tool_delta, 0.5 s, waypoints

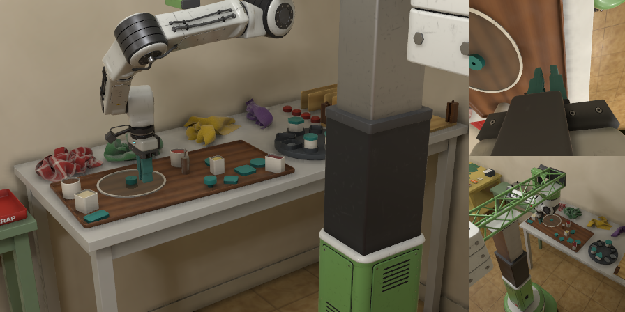R -267 719 1688, 0 100 0, 52 0 -85, 14. Base. Camera 810, -1 37 93, 100 3 0

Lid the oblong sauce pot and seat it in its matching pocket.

R376503519500500501500 B500500500
